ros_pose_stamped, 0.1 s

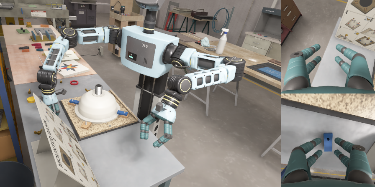R 566 -211 32, 0 0 -100, 17 98 0, 32, tips 19 -24 130, 19 24 131, -19 24 130, -19 -24 130. L 555 383 231, 61 -1 -79, -1 -100 0, 38, tips 18 27 131, 19 -27 131, -19 -27 131, -19 27 130. Base. Camera 1037 600 712, -74 -45 -50, -57 81 13
right_pose: {position: {x: 0.5661, y: -0.2113, z: 0.0316}, orientation: {x: 0.087, y: 0.996, z: 0.001, w: 0.002}}
right_gripper: {position: 0.0320}
right_thumb: {thumb_x: 0.0185, thumb_y: -0.0243, thumb_z: 0.1305}
right_index: {index_x: 0.0186, index_y: 0.0239, index_z: 0.1305}
right_middle: {middle_x: -0.0186, middle_y: 0.0243, middle_z: 0.1304}
right_ring: {ring_x: -0.0186, ring_y: -0.0239, ring_z: 0.1303}
left_pose: {position: {x: 0.5549, y: 0.3830, z: 0.2310}, orientation: {x: 0.946, y: -0.005, z: 0.325, w: 0.002}}
left_gripper: {position: 0.0377}
left_thumb: {thumb_x: 0.0182, thumb_y: 0.0269, thumb_z: 0.1306}
left_index: {index_x: 0.0186, index_y: -0.0270, index_z: 0.1308}
left_middle: {middle_x: -0.0186, middle_y: -0.0271, middle_z: 0.1305}
left_ring: {ring_x: -0.0186, ring_y: 0.0267, ring_z: 0.1305}
base: {forward: 0.0000, left: 0.0000, turn_left: 0.000}

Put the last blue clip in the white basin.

right_pose: {position: {x: 0.5641, y: -0.2108, z: 0.0180}, orientation: {x: 0.087, y: 0.996, z: 0.001, w: 0.001}}
right_gripper: {position: 0.0316}
right_thumb: {thumb_x: 0.0185, thumb_y: -0.0253, thumb_z: 0.1315}
right_index: {index_x: 0.0186, index_y: 0.0259, index_z: 0.1315}
right_middle: {middle_x: -0.0186, middle_y: 0.0253, middle_z: 0.1314}
right_ring: {ring_x: -0.0186, ring_y: -0.0259, ring_z: 0.1313}
left_pose: {position: {x: 0.5550, y: 0.3831, z: 0.2309}, orientation: {x: 0.946, y: -0.006, z: 0.326, w: 0.002}}
left_gripper: {position: 0.0375}
left_thumb: {thumb_x: 0.0184, thumb_y: 0.0268, thumb_z: 0.1304}
left_index: {index_x: 0.0186, index_y: -0.0271, index_z: 0.1308}
left_middle: {middle_x: -0.0186, middle_y: -0.0269, middle_z: 0.1305}
left_ring: {ring_x: -0.0186, ring_y: 0.0266, ring_z: 0.1305}
